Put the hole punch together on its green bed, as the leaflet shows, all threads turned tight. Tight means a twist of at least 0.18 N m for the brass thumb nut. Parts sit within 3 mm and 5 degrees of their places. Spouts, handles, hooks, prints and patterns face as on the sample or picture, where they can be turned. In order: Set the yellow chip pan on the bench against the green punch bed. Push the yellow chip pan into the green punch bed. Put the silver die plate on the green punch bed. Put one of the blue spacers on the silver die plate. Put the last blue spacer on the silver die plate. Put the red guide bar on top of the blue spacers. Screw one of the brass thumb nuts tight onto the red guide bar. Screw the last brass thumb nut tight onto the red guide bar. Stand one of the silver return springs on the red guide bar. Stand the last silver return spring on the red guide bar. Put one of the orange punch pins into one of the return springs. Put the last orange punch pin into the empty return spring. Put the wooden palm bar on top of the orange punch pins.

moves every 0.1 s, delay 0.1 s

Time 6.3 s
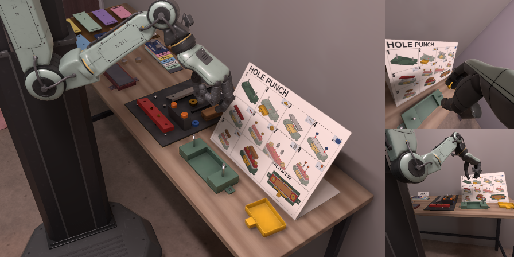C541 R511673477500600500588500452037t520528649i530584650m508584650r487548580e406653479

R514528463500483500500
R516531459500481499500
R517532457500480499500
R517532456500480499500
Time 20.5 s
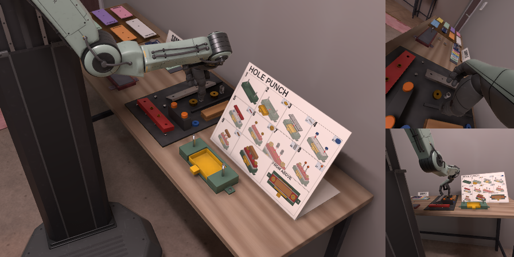C541 R502715555500600502462499593059t520517649i531595650m508595650r486548580e438645493

R495506529499486500500
R497503519500491500500
R498502509
hold
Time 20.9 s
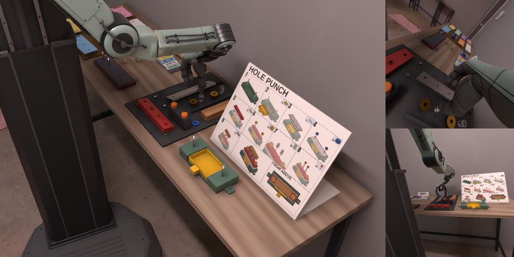C541 R501718566500600500445500584059t520517649i531595650m508595650r486548580e448637504

R499500499500500500500
hold
R499500501499500499500t500502500i500498500m500498500
R497501503496500497500t500507500i500497500m500497500r500500499
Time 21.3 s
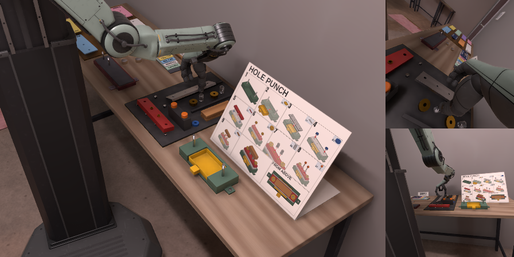C541 R500718566500600500445500584059t520517649i531595650m508595650r486548580e449637504

R495502504493500495500t500502500i500499500m500498500r501500500
R494502505491500494500
R494502506489499493500r500500501
R493502506489500492500
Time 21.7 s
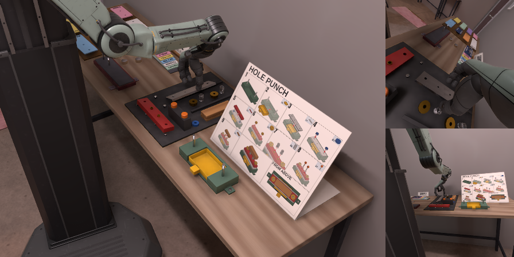C541 R499719567508599488446514583054t520520649i531594650m508593650r487548579e445638506

R493503506489500492500
R494505505490500494500
R495507504492500495500
R497510501496500497500
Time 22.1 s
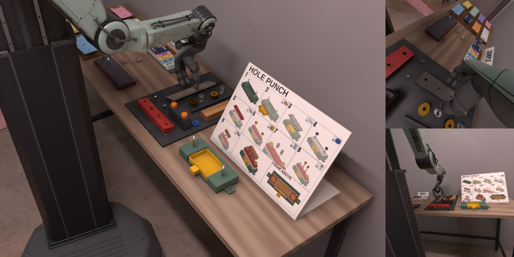C541 R496720569518594472448533579055t520519649i531594650m508593650r486548580e441639510

R499510500
R501506498
R503501497
R503500496
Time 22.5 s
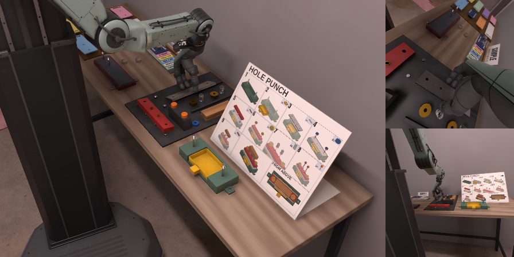C541 R496724569520593470449536578055t520519649i531594650m508593650r486548580e441639512

R502500496
R502500496i500499500
R502500496
hold
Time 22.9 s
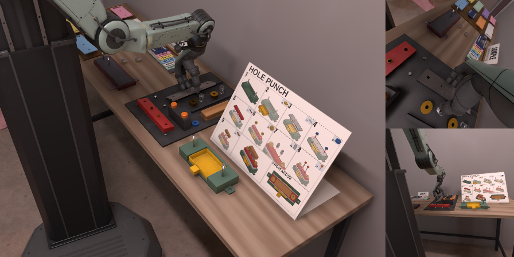C541 R497723567520594471448535578056t520519649i531594650m508594650r486548580e441639511

hold
Ri500498500
hold
R501500498i500498500m500498499
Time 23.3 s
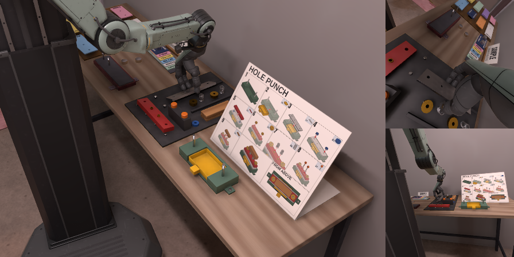C541 R497723567520594471448535578056t520519649i531594650m508594650r486548580e441639511

R502500497i500498500
Rm500497499
R501500498i500497500
R501500498
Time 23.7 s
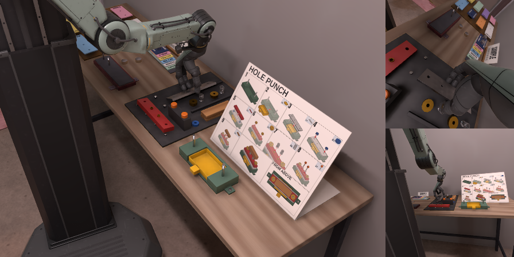C541 R498723567520594471448535578055t520519649i531594650m508594649r486548580e441639511

hold
R500500500
R499499501m499498501
R498498502501500501500
R497497502502500502500
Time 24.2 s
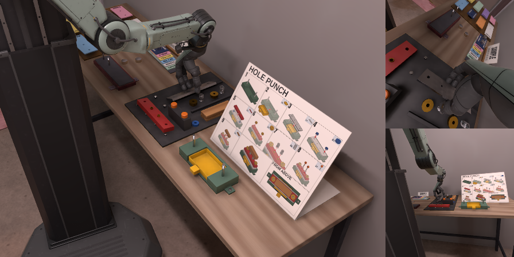C541 R498723567520594470448535578054t520519649i531592650m508593650r486548580e441639511

R497497499504500503500i500501500m500499500
R496498496507500504500
R496500495507500504500m501500500
R497500496506500504500i500501500m501501500
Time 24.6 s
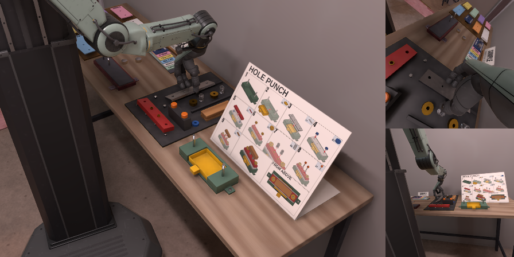C541 R496722567515596477447528580053t520519649i531592650m508592650r486548580e440640508

R498500497
R499500499501500501500
hold
hold
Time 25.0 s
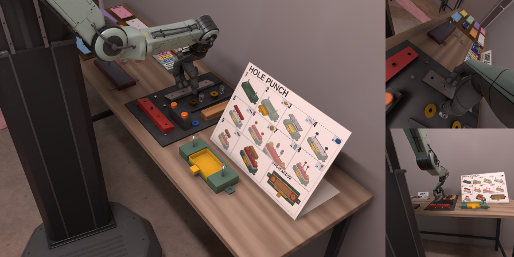C541 R495722566512598482446521582054t520519649i531593650m508593650r486548580e440641506

R499499506497500498500
R498498512493500496500
R497498514492500495500
R497500512493500495500
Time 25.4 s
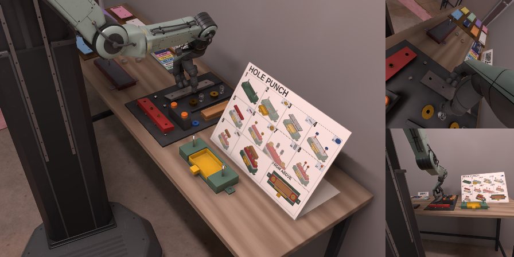C541 R495722568514596478447527580054t520519649i531593650m508593650r486548580e440640509

R498503508495500496500
R500505503
R501505499
R502502497
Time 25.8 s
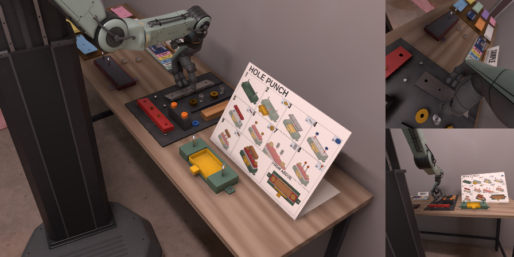C541 R494723571520593470448536578054t520519649i531593650m508593650r486548580e440639513

R503501496
R503500494
R504500493
R505500493
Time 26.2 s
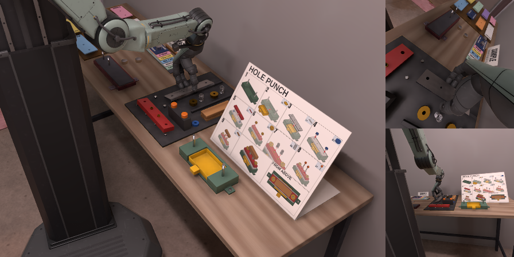C541 R495723570519594470448535578055t520519649i531594650m509594650r486548580e440639512

R504500493m499499499
R504500494
R503499496
R502497497501500501500i500498500m500498500
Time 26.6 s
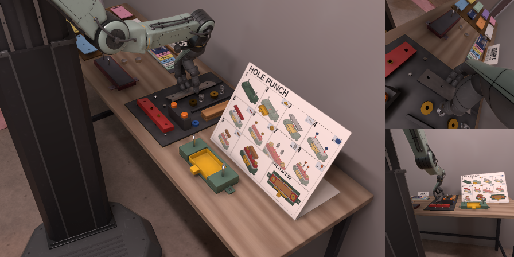C541 R497723567519594471448535578056t520519649i531595650m508595650r486548580e441639511

R501497497502500502500m500498500
R501497497503500502500
R501497498504500502500m500496499
R501497498503500502500
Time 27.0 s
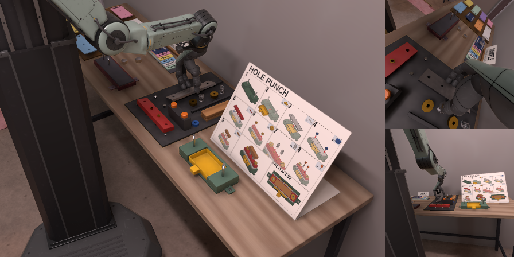C541 R497722566517595474447531579056t520519649i531593650m508596650r486548580e441639509

R501497499503500502500m501495499
Ri500501500
R500499501502500501500
R499499502
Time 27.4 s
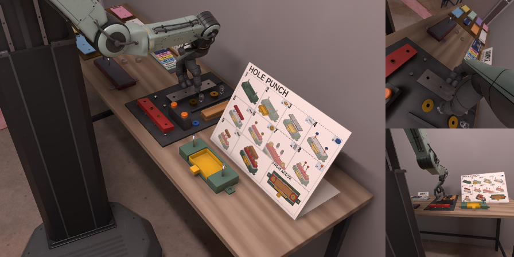C541 R498721566515596478447526580054t520519649i531593650m508592649r486548580e442639508

R499500501501500501500m500501500
R499500501m500502501
hold
hold
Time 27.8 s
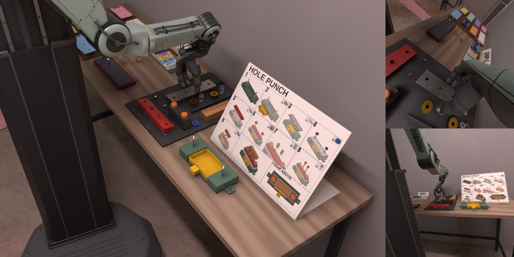C541 R497721567513597480446524581054t520519649i531593650m509592649r486548580e442639508

R497501498504500503500
R495503495508500505500
R496506494509500506500
R498507496509500506500
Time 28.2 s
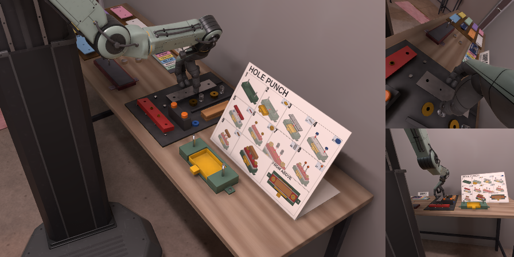C541 R496722566510599486446517582055t520519649i531593650m509593650r486548580e442640506

R501508497509501506500
R502508499507501505500
R501506500504500503500
hold
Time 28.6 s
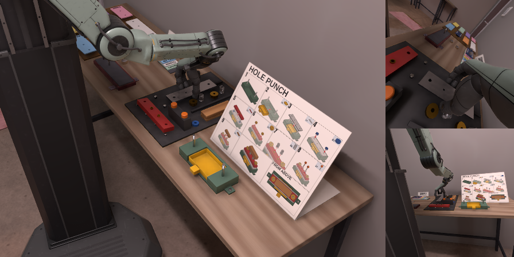C541 R496725566501600498445502584055t520519649i531593650m509593650r486548580e446639504

R500501499
hold
hold
hold
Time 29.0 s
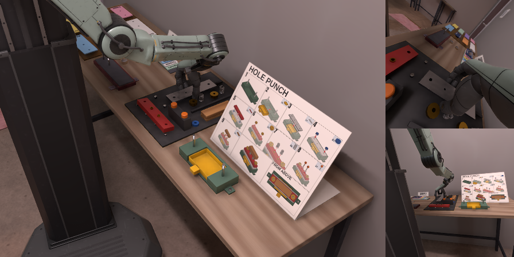C541 R496726565500600500445500584055t520519649i531593650m509593650r486548580e447638504

Rt500504500i500496500m499496500
Rt500505500i500495500m499494500
Ri500495500
Rt500504500i500494500m500499500
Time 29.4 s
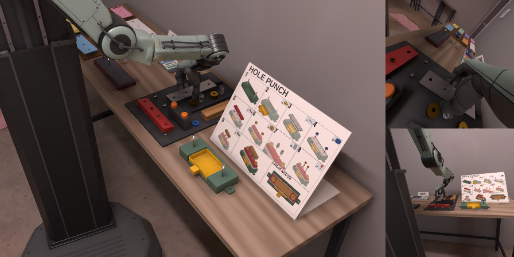C541 R496726565500600500445500584048t520523649i531590650m508589650r486548580e447638504

Rt500506499i499496499m500496498r500500499
Rt501522495i499489498m500488496r500500497
Rt503537489i498482496m500482494r500500496
Rt504541487i498480495m499480493
Rt504541487i498479495m499479493r500500496
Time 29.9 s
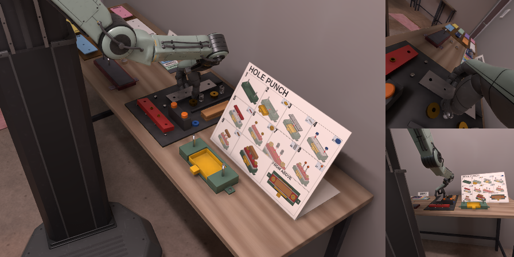C541 R496726565500600500445500584043t520525648i531588650m508588650r486548577e447638504

Ri498478494
Rt504541486r500500497
Rr500501497
hold
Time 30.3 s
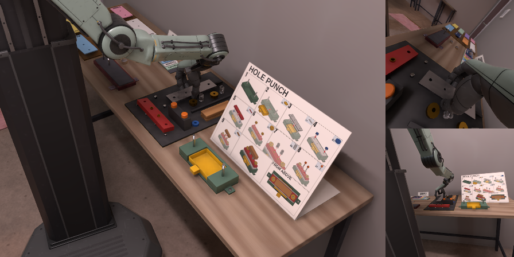C541 R496726565500600500445500584043t520525649i531587650m508587649r486548573e447638504

R499496500r500501497
R499491500
R500486500r500501497
R500485500
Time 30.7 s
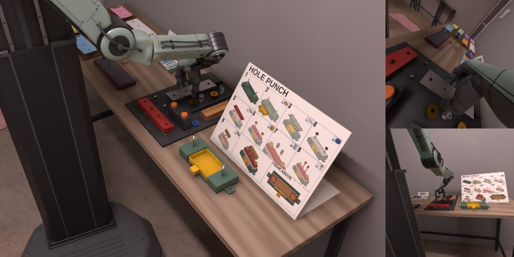C541 R495724565500600500445500584043t520525649i531587650m508587650r486550570e446639503

R500486500
Rr500502499
hold
hold
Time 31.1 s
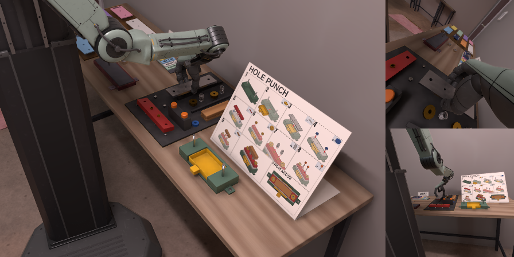C541 R495720565500600499445500584043t520525649i531587650m508587650r486551568e444640503

hold
R497492496500504499500
R494486491500509499500
R489486485501514500500
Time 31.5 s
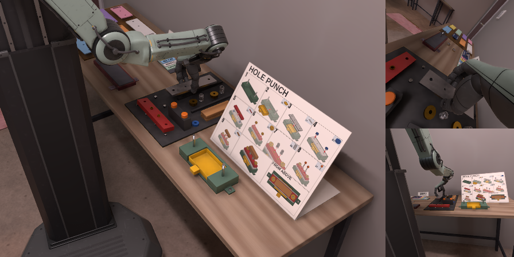C541 R495718564500600499449501586043t520525649i531587650m508587650r486552567e443641502

R486488481501518499500
R485488479500521499500
R484487477500523499500
R484486475500524499500
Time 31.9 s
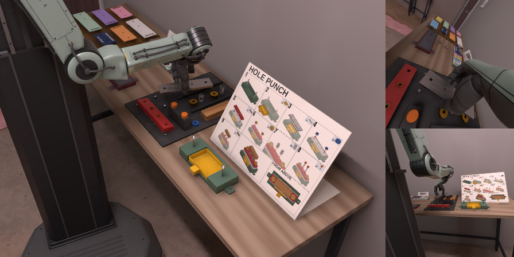C541 R489713556501600500476501597043t520525649i531587650m508587650r486552567e426649491

R486486468500527499500
R491486461500529499500
R501489451500528499500
R511492444500527499500
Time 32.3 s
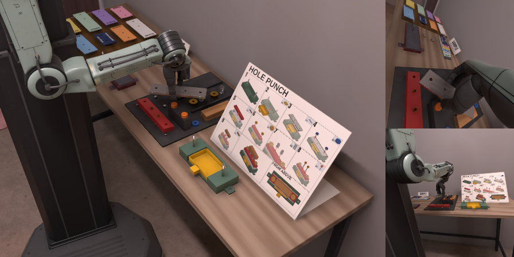C541 R484707540502600500519500598043t520525649i531587650m508587650r486552567e404653480

R519496442499524499500
R525499442498521499500
R527500442498520499500
R526499442498520500500
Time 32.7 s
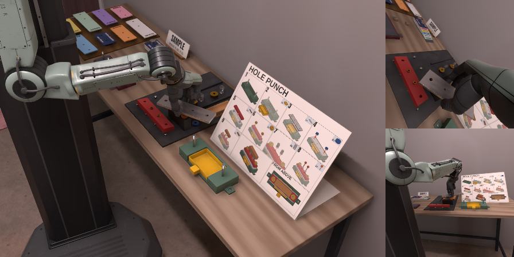C541 R493706514502600499553500585043t520525649i531587650m508587650r486552567e394653477

R526499442498519500500
R526499444498518499500
R523499450498517499500
R519499459498514499500
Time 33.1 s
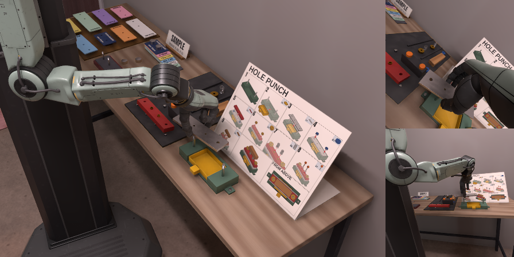C541 R503707489502600498575500566043t520525649i531587650m508587650r486552567e397653479

R514502472498509499500
R508505485498505499500
R503504494
R501500498
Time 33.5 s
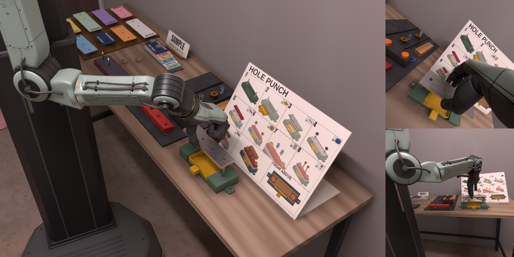C541 R508709478502600497583500556043t520525649i531587650m508587650r486552567e401653478

hold
hold
R500502500500501500500
R500506500
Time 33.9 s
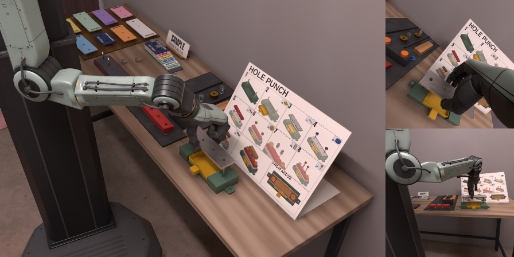C541 R509709478502600496583500556043t520525649i531587650m508587650r486552567e401653478

R500506501
R500503501t505541486
R500501500
hold
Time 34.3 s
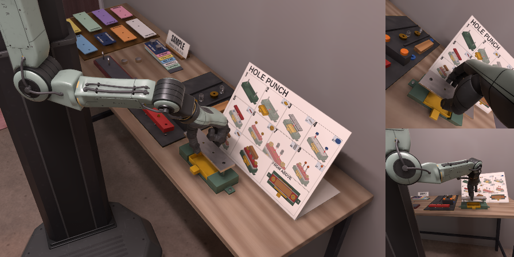C541 R509712478502600496584500555043t520525649i531587650m508587650r486552567e401653478

hold
hold
R500506500499500500500
R500514500499500501500
R500517500499500501500
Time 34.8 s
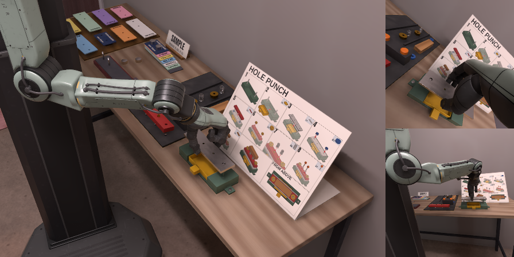C541 R509713478502600496583501555043t520525649i531587650m508587650r486552567e401653478

R500515500498500501500
R500511500
R500506501
hold
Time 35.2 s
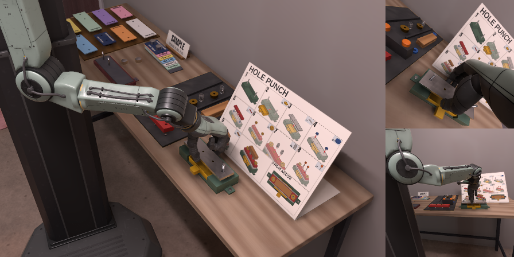C541 R509721478500600494583503555043t520525649i531587650m508587650r486552567e402653478

R499501500
hold
hold
R500502500t504532491i498485497m499485495
